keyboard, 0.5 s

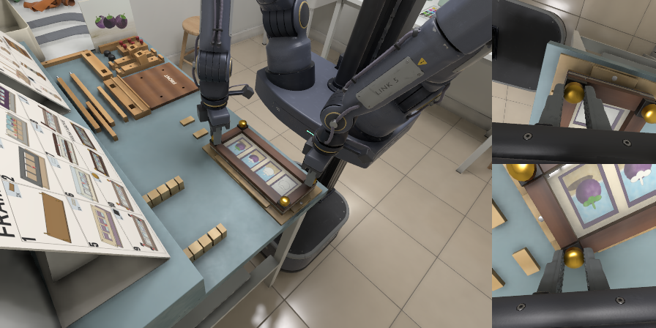R -47 575 579, 0 100 0, 35 0 -94, 23. L 215 575 445, -1 100 1, -59 0 -81, 23. Base. Camera 634, 5 77 64, 100 -7 0

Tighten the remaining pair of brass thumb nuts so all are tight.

R> d1 w1 e60 x10 L> e60 x11
